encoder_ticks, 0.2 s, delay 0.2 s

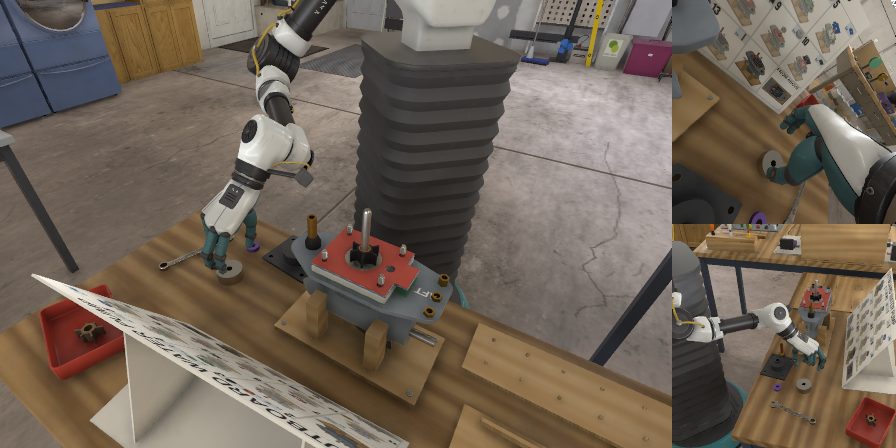R joints -18 41 97 1 -59 61, 337 -528 87, -6 -11 -99, 73 -69 3, 65, tips 15 7 124, 24 87 125, 6 87 125, -10 40 66, -21 39 59. Torso joints 450. Base. Camera 891 -458 562, -77 18 -61, 21 98 1
1841,2512,3146,2060,1376,2737,65,15,7,124,24,87,125,6,87,125,-10,40,66,-21,39,59,450,0,0,2048

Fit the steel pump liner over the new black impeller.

1763,2558,3064,2127,1559,2820,65,15,6,124,24,87,125,6,87,125,-10,41,66,-21,39,59,450,0,0,2048
